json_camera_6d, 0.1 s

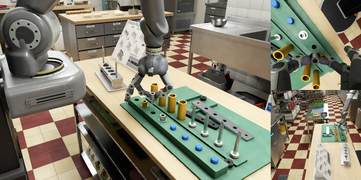R 66 25 927, 0 90 43, -98 -9 19, 17, tips 0 -23 157, 30 94 176, 0 17 159, -30 94 176. Base. Camera 1375, 0 -90 -44
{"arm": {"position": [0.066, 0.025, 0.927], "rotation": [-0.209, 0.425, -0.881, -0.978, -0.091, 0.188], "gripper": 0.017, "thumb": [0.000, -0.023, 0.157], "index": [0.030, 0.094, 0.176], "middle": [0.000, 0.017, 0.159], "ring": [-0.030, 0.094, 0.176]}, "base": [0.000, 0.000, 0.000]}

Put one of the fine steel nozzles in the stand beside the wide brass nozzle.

{"arm": {"position": [0.052, -0.011, 0.947], "rotation": [-0.192, 0.427, -0.884, -0.981, -0.083, 0.173], "gripper": 0.002, "thumb": [0.000, -0.017, 0.154], "index": [0.030, 0.094, 0.176], "middle": [0.000, 0.007, 0.154], "ring": [-0.030, 0.094, 0.176]}, "base": [0.000, 0.000, 0.000]}
